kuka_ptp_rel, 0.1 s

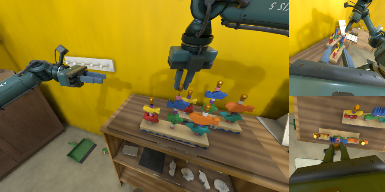R joints 135 38 -101 103 -63 94 66, 415 -146 269, 21 -1 -98, -4 -100 0, 20. L joints 79 56 -60 89 -27 66 -64, 488 147 272, -1 -99 -16, -100 1 -1, 34. Torso joints 278. Base. Camera 119 -5 409, 86 -4 -52, -5 -100 0

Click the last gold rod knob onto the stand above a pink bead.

R: PTP_REL {A1 -0.21, A2 0.10, A3 -0.11, A4 -0.17, A5 -0.26, A6 -0.07, A7 -0.30}
R: GRIP(0.3)
